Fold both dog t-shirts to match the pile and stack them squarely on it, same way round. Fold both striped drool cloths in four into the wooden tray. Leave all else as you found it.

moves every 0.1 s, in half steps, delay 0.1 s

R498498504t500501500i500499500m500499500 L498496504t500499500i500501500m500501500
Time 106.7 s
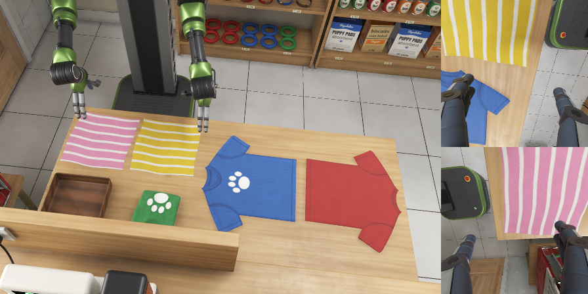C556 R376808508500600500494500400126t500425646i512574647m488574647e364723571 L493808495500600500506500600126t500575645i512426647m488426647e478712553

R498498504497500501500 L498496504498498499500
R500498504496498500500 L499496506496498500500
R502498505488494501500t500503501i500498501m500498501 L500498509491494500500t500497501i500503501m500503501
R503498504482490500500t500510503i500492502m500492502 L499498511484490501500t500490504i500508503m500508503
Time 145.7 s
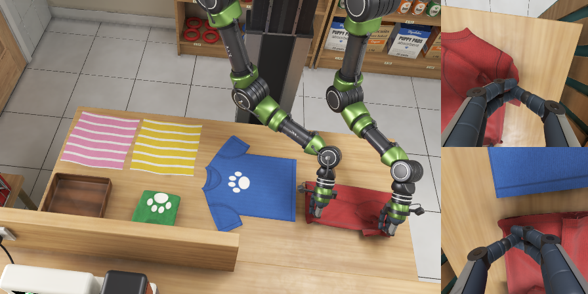C556 R594830403497599483514517598000t500502640i512502644m488502643e532763483 L649820385497599483486483402000t500502640i512495644m488494644e618771489

R500494513483500502500 L505478541483500502500
R499496515481500501500 L505484546483502502500
R501496516481500501500 L505486550481504501500
R501496516480500503500 L504488552480504503500
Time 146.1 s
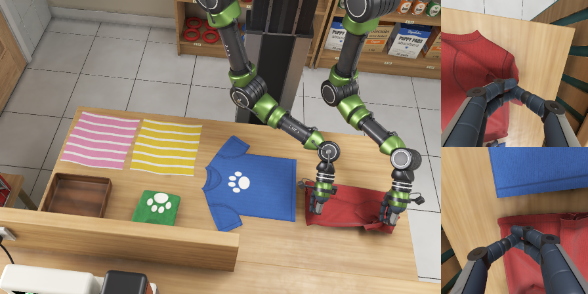C556 R594829404496597474513526596000t500502640i512502644m488502643e531764486 L650817391496597475486474404000t500502640i512495644m488494644e614771497

R501496519480500503500 L506488553480506503500
R501496516480500503500t500511494i500488494m500488495 L505490550482504504500
R501496516483500502500t500505497i500493497m500494497 L505492546485506503500
R501498512486500501500t500500501i500498499m500498499 L504494536487504502500
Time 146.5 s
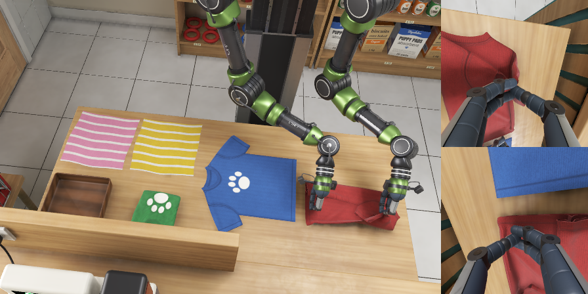C556 R595829406495593465513536592000t500501640i512503644m488503644e529765490 L651815398494593465484464408000t500502640i512495644m488494644e610771505

R500498509t500495502i500502501m500503501 L502496526490504502500
R499500506t500493503i500504502m500504502 L501496516
Rm500504502
hold
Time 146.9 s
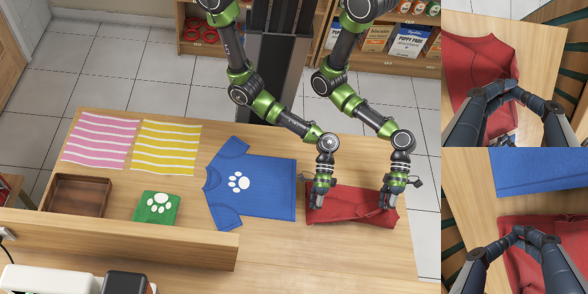C556 R595829407494592460513540591000t500497642i512506646m488506645e529766491 L652815402492591460483460410000t500502640i512495644m488494644e607771508

Ri500501500m500501500
Rt500509495i500492496m500492496
Rt500498502i500498501m500499501
Rt500498503m500499502
R498496499503500499500t500498503m500499502
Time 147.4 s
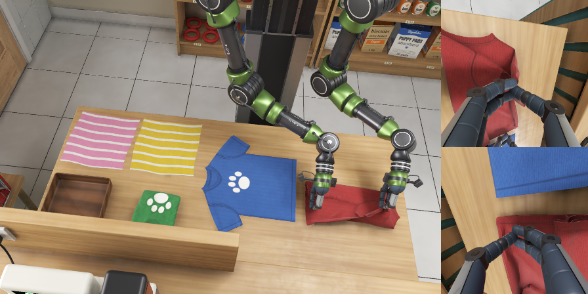C556 R595829408494591460513540591000t500496642i512505645m488505645e529766491 L652815402492591460483460410000t500502640i512495644m488494644e606771509

R498496495505500498500t500501501
R499496488513500498500t500500501i500501500m500500499
R500496482520500497500t500498500i500502499m500502499
R501494476525500495500t500490500i500510500m500510500
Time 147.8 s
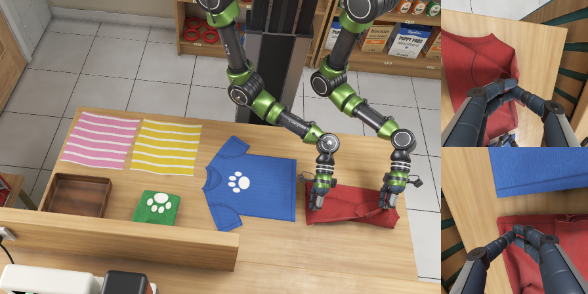C556 R595829407495592462513538592000t500494646i512505647m488505647e529766491 L652815402492591460483460410000t500502640i512495644m488494644e606771509

R501494471530500495500t500497500i500503500m500504500
R501492469532500494500t500491500i500510500m500510500
R501494469534500495500t500497500i500504500m500504500
R500492470534500495500t500490500i500510500m500510500
